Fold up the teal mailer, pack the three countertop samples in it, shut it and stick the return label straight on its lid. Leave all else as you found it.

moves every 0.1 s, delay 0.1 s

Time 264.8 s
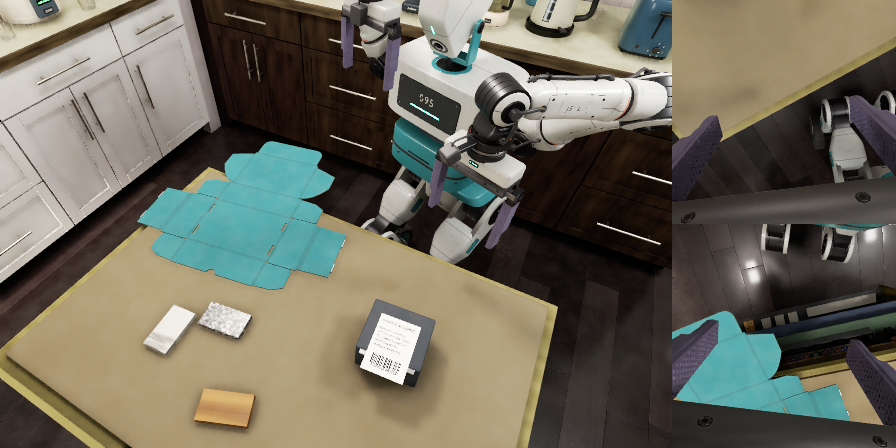C548 R518627477500600500564500424128e503583547 L561652383500600500435500576128e632598403

hold
R500498500 L500498500
R500493500e500493500 L500493500e500493500
R500487500e500486500 L500487500e500486500
R500482500e500481500 L500482500e500481500
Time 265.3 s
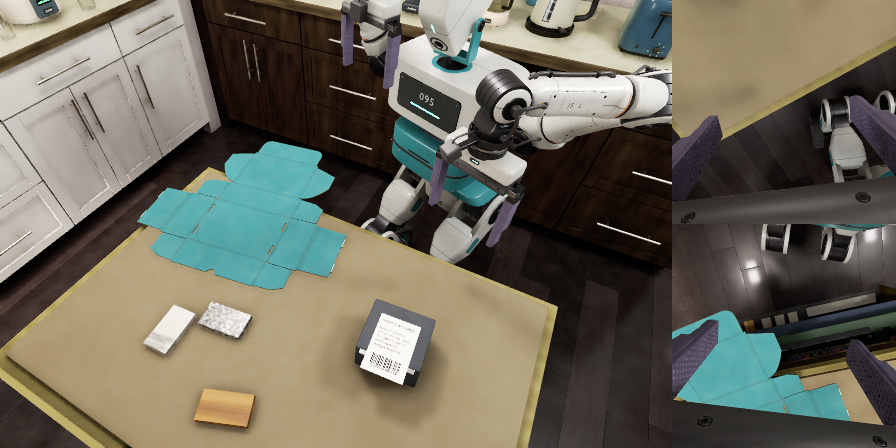C548 R518624477500600500564500424128e503580547 L561649383500600500435500576128e632595403

R500477500e500480499 L500477500e499479501
R500475500e501479499 L500475500e499478501
R500477500e501479499 L500476500e500479500
R500479500e500479500 L500479500e500480500
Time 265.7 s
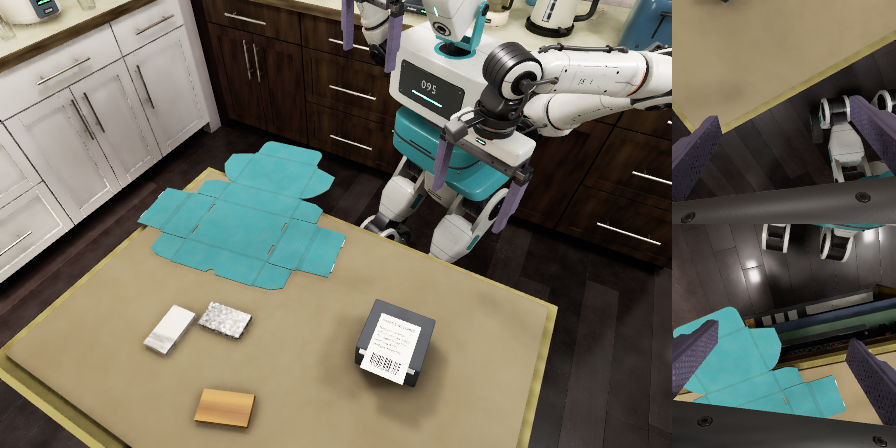C548 R518615477500600500564500424128e503573546 L561640383500600500436500576128e632588403

R500480500e500480500 L500480500e500480500
R500480500e500480500 L500480500e500480500
R500480500e500480500 L500480500e500480500
R500480500e500480500 L500480500e500480500
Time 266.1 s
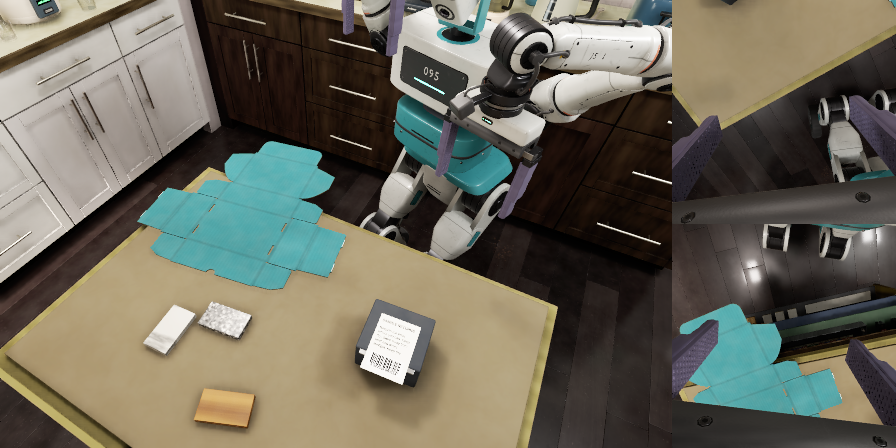C548 R518605477500600500564500424128e504564546 L561631383500600500435500576128e631579403

R500480500e500480500 L500481500e500480500
R500481500e499480501 L500482500e500480500
R500481500e500480500 L500481500e500480500
R500481500e500480500 L500480500e500480500
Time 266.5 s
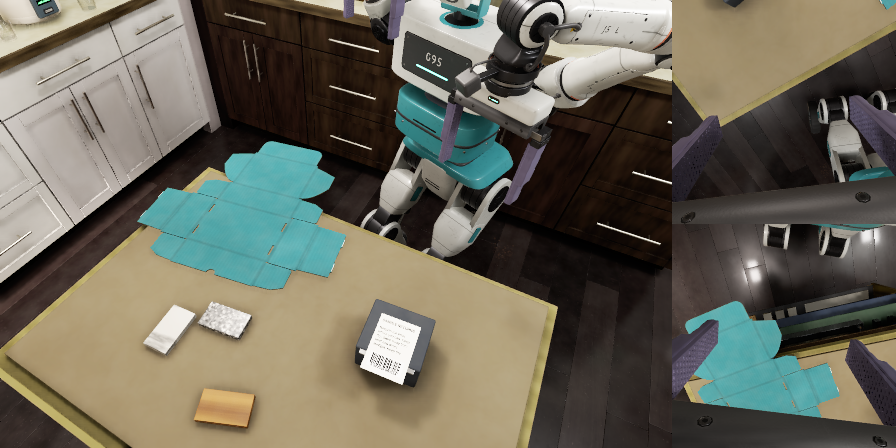C548 R518597477500600500565500424128e504555546 L561622383500600500436500576128e631570403

R500480500e500480500 L500480500e500480500
R500483500e499480501 L500483500e501481499
R500489500e498483502 L500489500e502485498
hold
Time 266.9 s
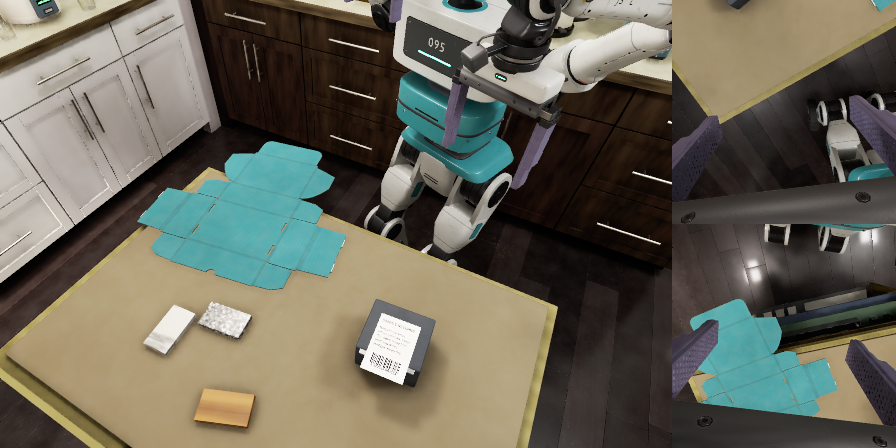C548 R518589477500600500565500424128e504546546 L561614383500600500435500576128e632561403

hold
hold
hold
hold
B501500499
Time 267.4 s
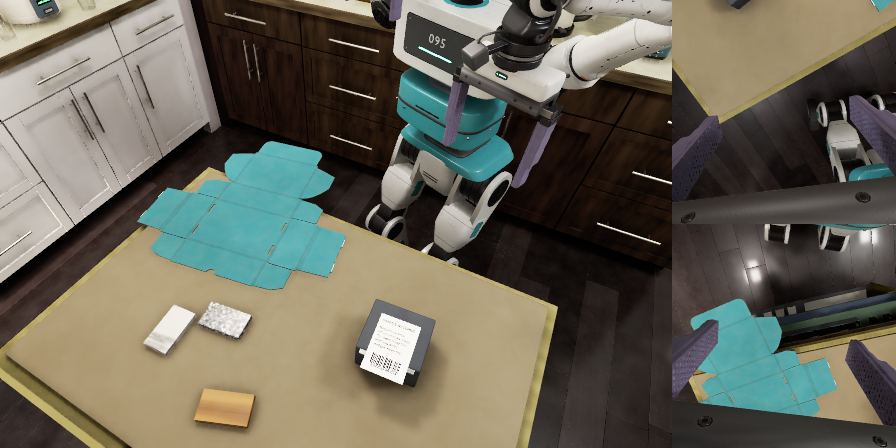C548 R518589477500600500564500424128e503544547 L561614383500600500435500576128e632560403

B507500491
B518500476
B530499460
R496501499 L496501499 B540498447
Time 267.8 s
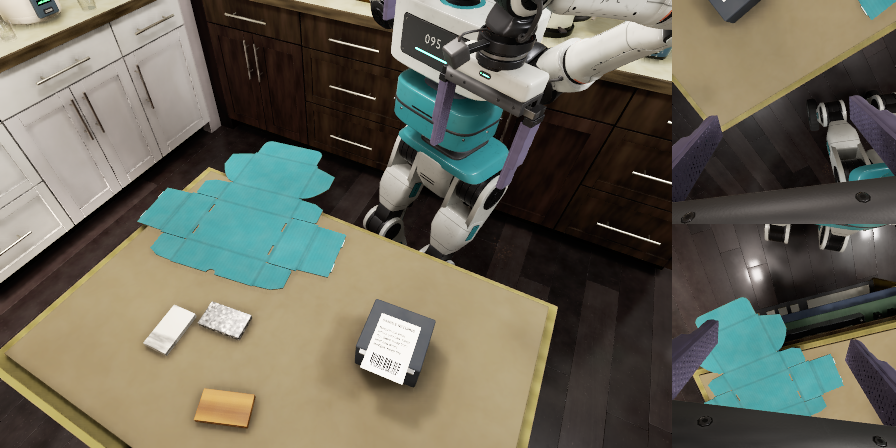C548 R511588477500600500559500419128e500544548 L547613381500600500441500581128e619560396

B547497438
B550497433
L499500500 B550497433
B547497438
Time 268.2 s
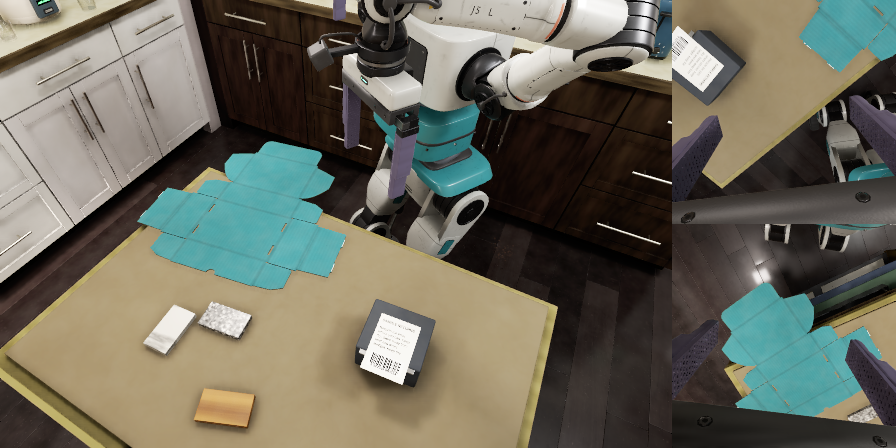C548 R488589481500600500542500409128e492544552 L504614379500600500458500591128e578560380

B540498447
B529499460
B517499476
L504499500 B506499494
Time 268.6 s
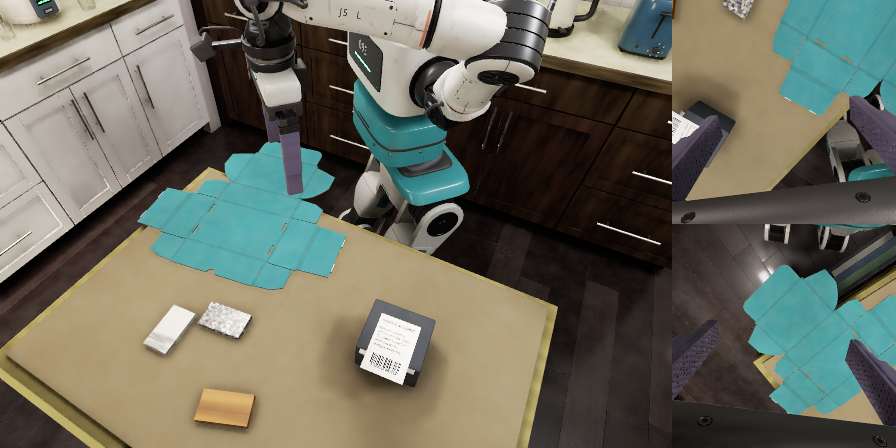C548 R473589485500600500531500405128e487544555 L477614382501600500469500595128e553560374

B500500513
B498500532
R501500498 L502500498 B499500547
R500500498 B500500556
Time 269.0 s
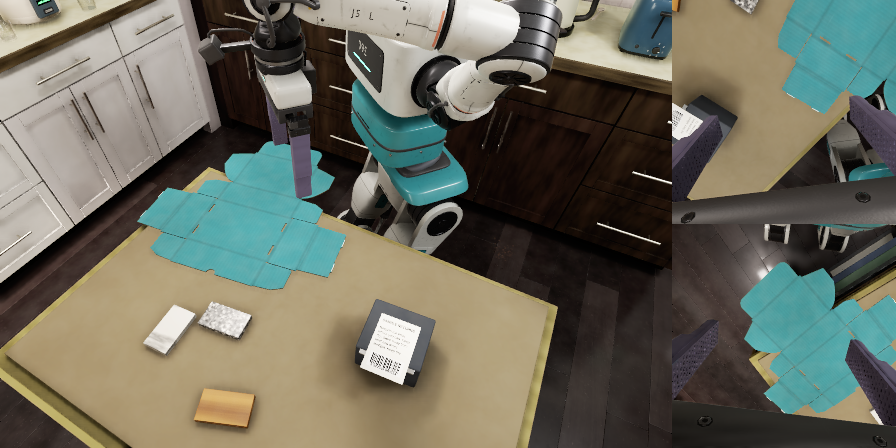C548 R475588479500600500538500408128e481544550 L487614377500600500462500592128e560560374

B501500558
B501500552
B501500539
B500500520
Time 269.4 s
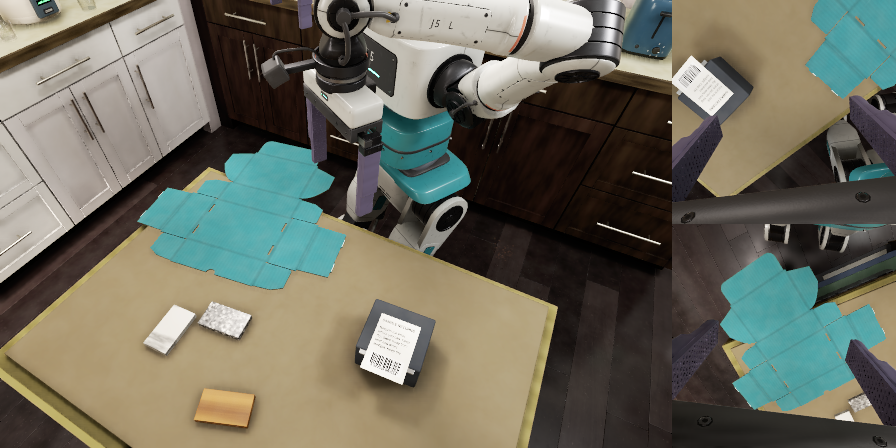C548 R477588467500600500552500415128e473544539 L505614368500600500448500585128e578560377

R499500501
L498499501
hold
hold
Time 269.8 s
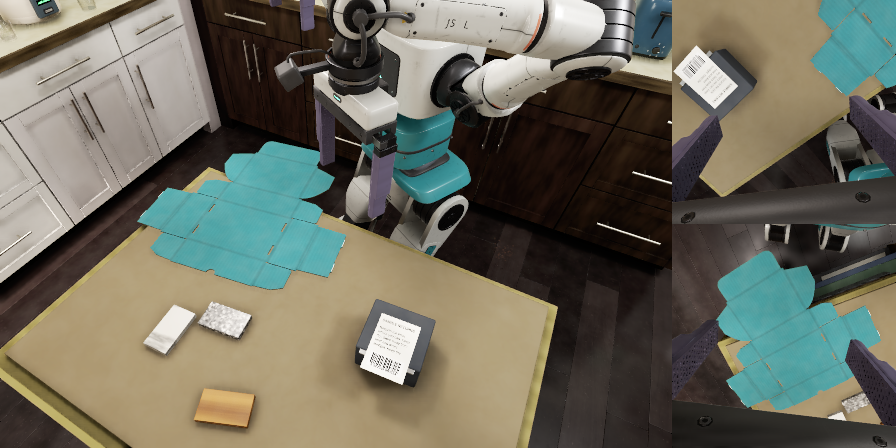C548 R477588467500600500553500415128e472544538 L505614368500600500447500585128e579560377

hold
hold
hold
L502513494500502505460
L505527487500505510460
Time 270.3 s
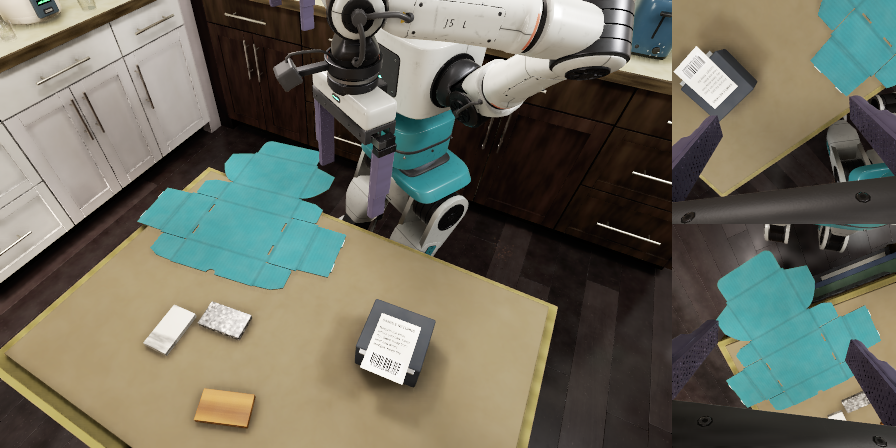C548 R477588467500600500553500415128e472544538 L506616367497600500448499586128e581561376

L508536483501508516460e543538481
L508539482500510520500
L507538484499511521475
L505531487498509518500
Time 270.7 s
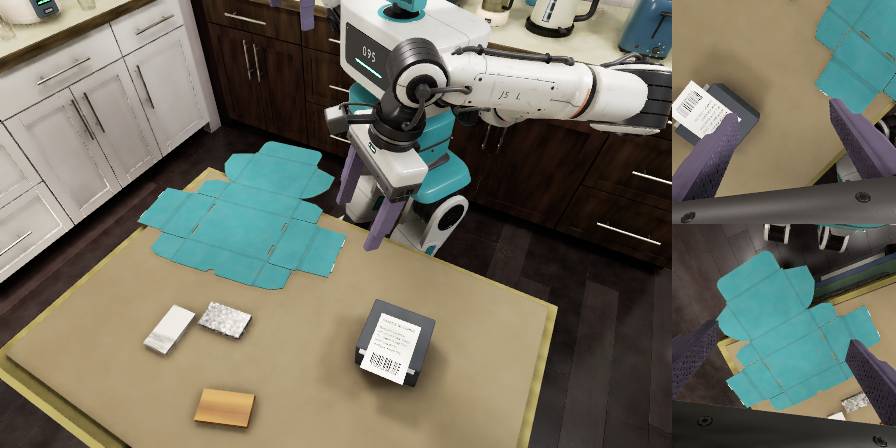C548 R477588467500600500553500415128e472544538 L509630361474597502461488591088e597576369

L503524489498507514500
L503522490498506513500
L503522491498506513500
L503522491498506512500
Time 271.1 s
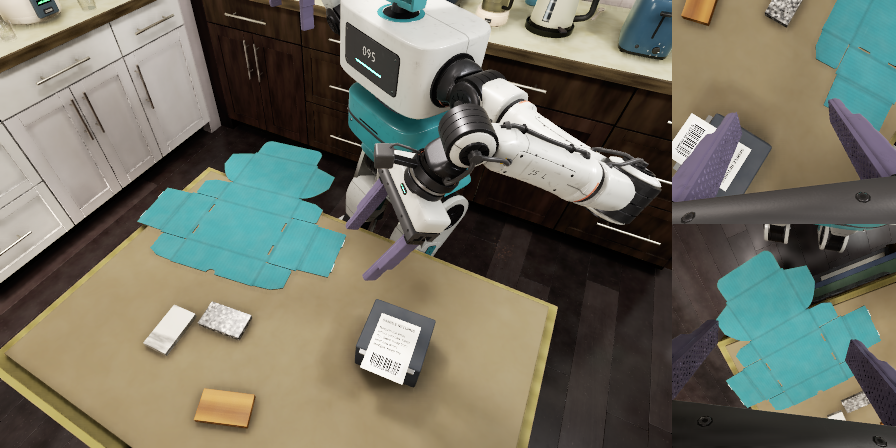C548 R477588467500600500553500415128e472544538 L510641356452588503475483595087e608612364

L504527488498507514500
L506537484497507516500
L504542483496507516500
L481533490495507509500
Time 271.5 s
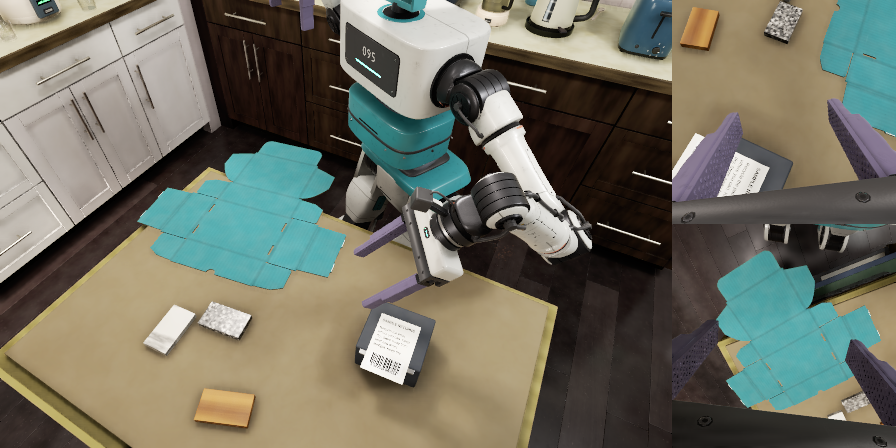C548 R477588467500600500553500415128e472544538 L512657349431573506492483598086e604657378

L453521500495507501500
L441514505495509497500e473480472
L441514504495510496500e462482472
L442514504495511496500e451490477
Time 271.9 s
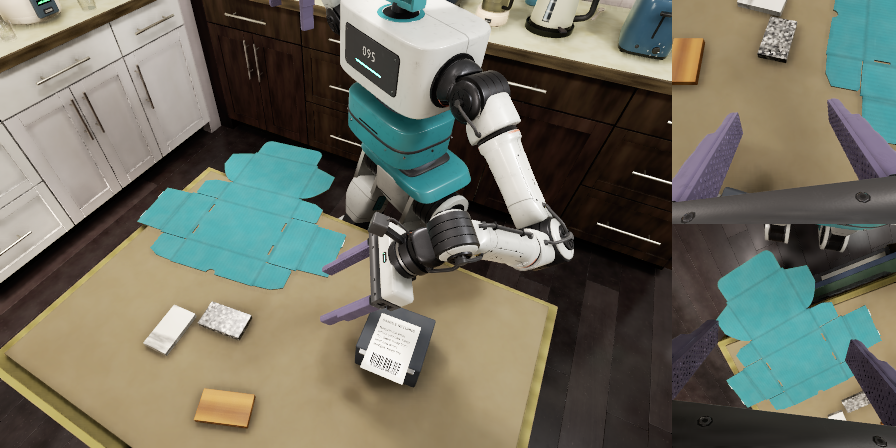C548 R477588467500600500553500415128e472544538 L489665350434574511506490599086e593653369

L440513504495513497500e441498485
L438514505495513497500e434501493
L437515505495513498500
L440517504495511498500
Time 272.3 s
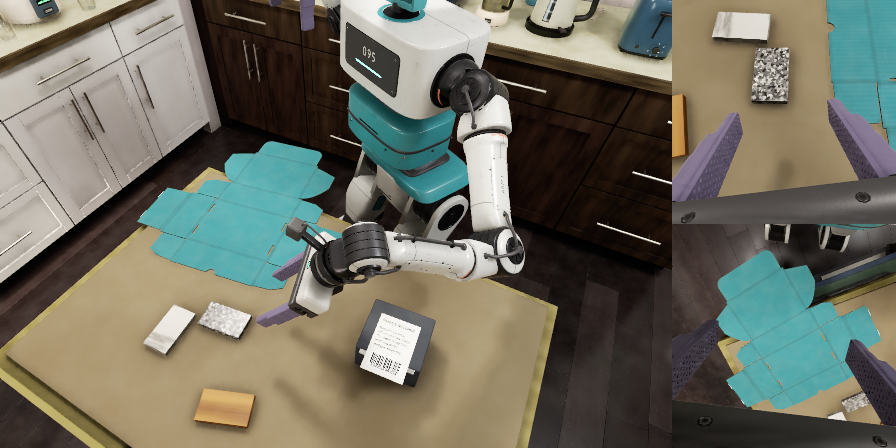C548 R477588467500600500553500415128e473544538 L466670352440578517523496597086e572652365

L444518503496509498500
L459520502498505499500
L478522501499502500500
L492517499
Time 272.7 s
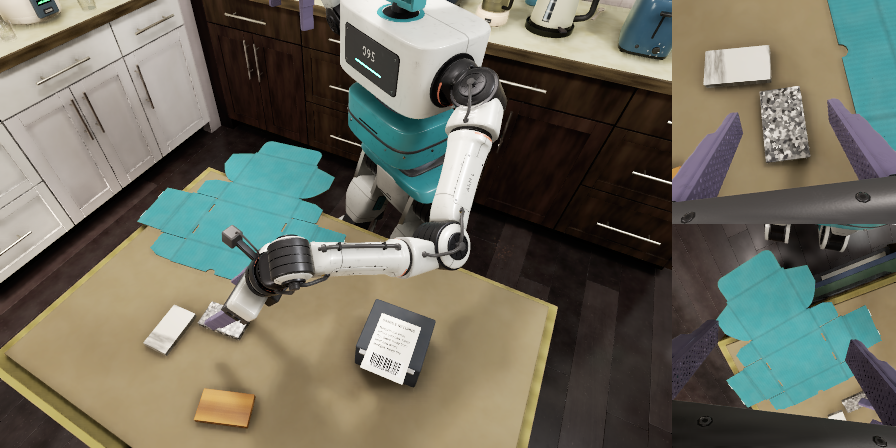C548 R477588467500600500553500415128e472544538 L445679354444580522536499593086e548650368

L498507499
hold
hold
hold
hold
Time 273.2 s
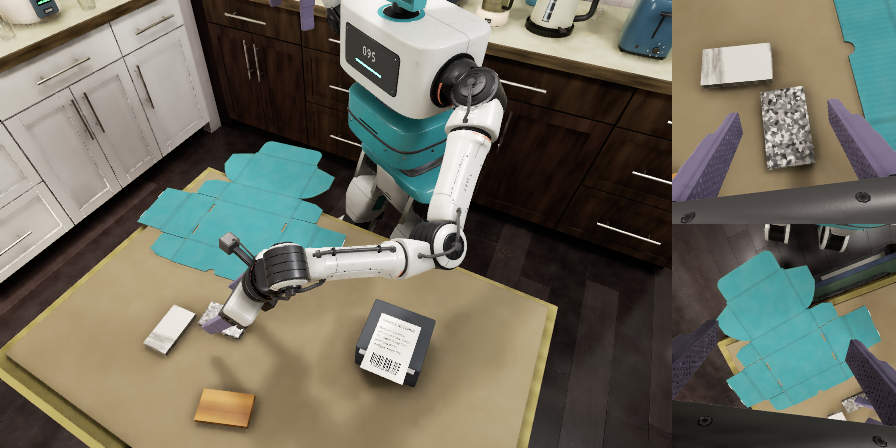C548 R477588467500600500553500415128e472544538 L444682354444580521535500594086e547651369

L497511500
L495522500500501500500
L497525501
L499520500500500500460
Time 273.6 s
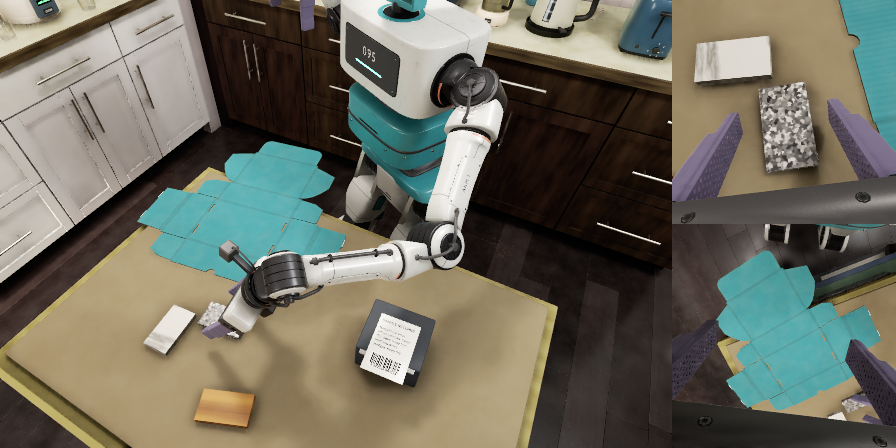C548 R477588467500600500553500415128e472544538 L442688354444580522536500593086e546653370

L500513500500500500460
L500507500500500500460
L500503500500500500460
L500501500500500500460
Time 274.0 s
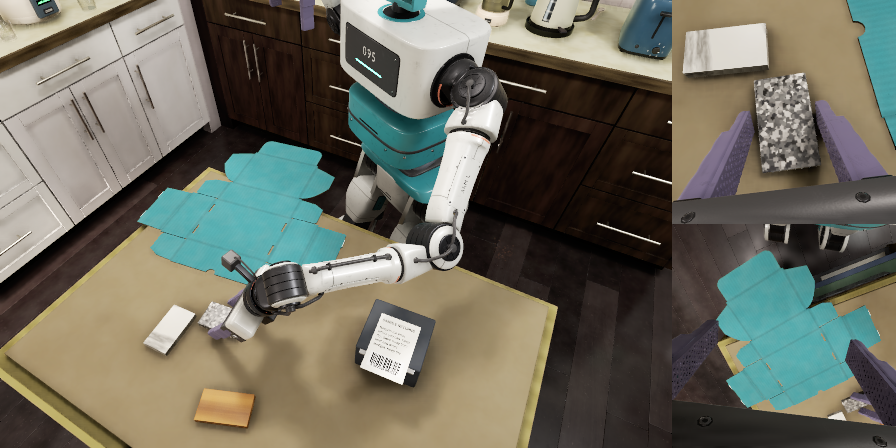C548 R477588467500600500553500415128e472544538 L442693354444580522536500593054e546655371

L500500500500500500490
L500500500500500500490
L500500500500500500490
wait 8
L499489500
L497478499500498499500
L491472497500489496500
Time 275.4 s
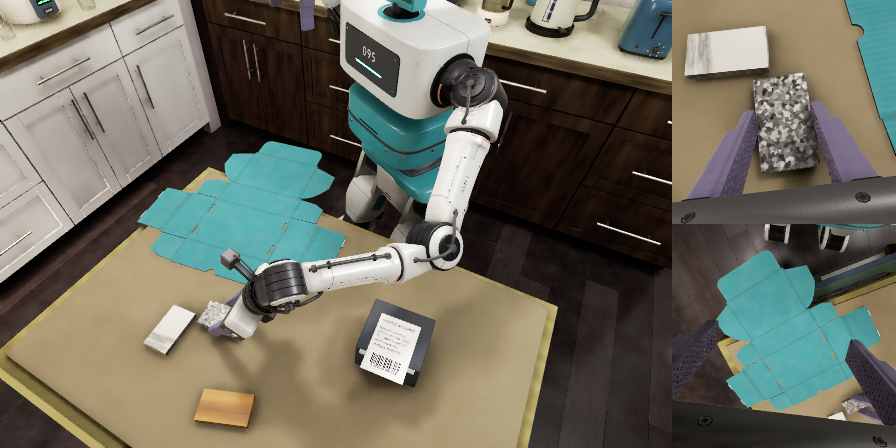C548 R477588467500600500553500415128e472544538 L442690354444580522536500593054e546654371

L485475497500479492500
L482481497500472491500
L482488497500469491500
L483493496500468493500
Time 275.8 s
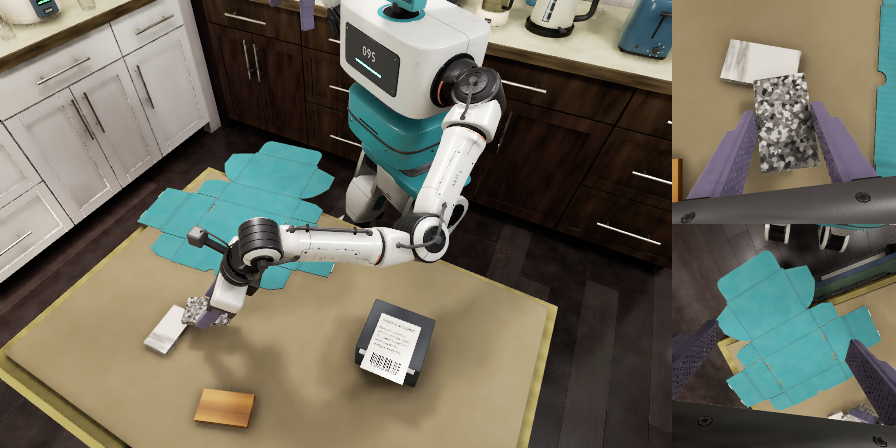C548 R477588467500600500553500415128e472544538 L436681352450586503503498600054e538649371

L483495496499467496500
L483496496497467498500
L484497497497467500500
L483498497496467502500
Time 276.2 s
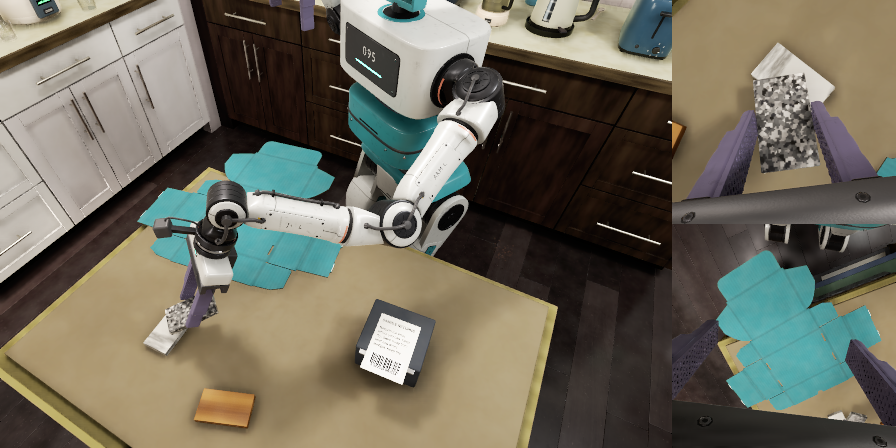C548 R477588467500600500553500415128e472544538 L428679351460589478454501589054e526645377

L482499496495467504500
L480500495494468506500
L479502495493470508500
L482512496494478507500
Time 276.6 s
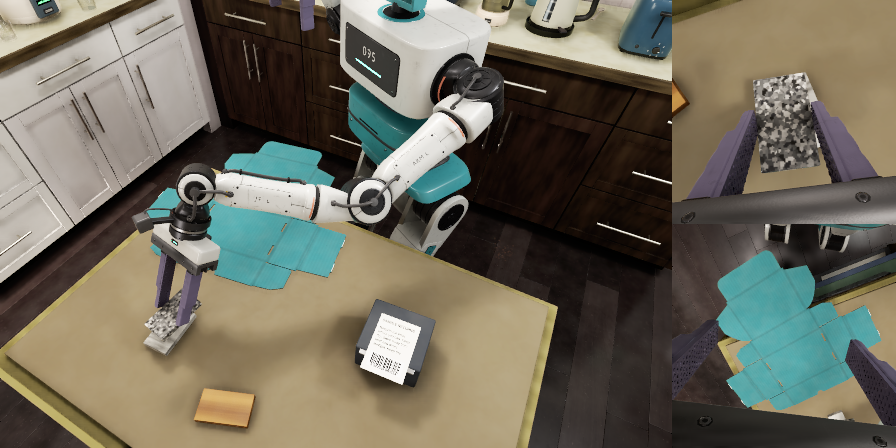C548 R477588467500600500553500415128e472544538 L419679348473583451414502552054e510639391

L487522498496487505500
L494524498
L498520499500499501517
L500513499
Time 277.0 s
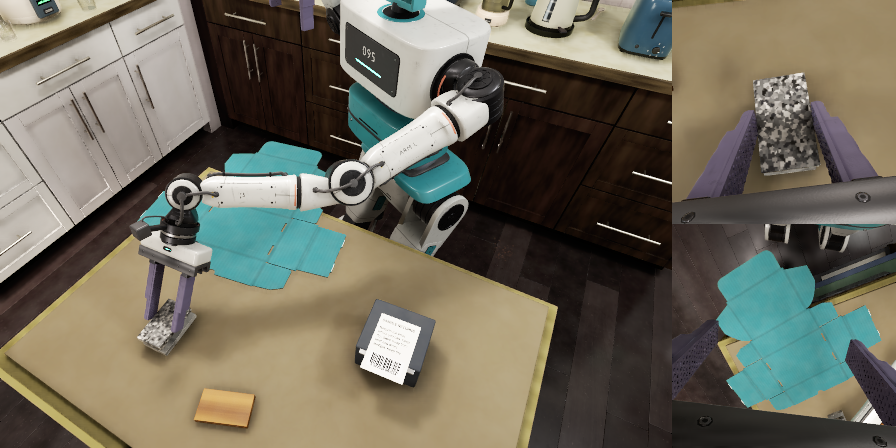C548 R477588467500600500553500415128e472544538 L415687348475580445409500541054e506638397

L500507501
hold
L501502500
hold
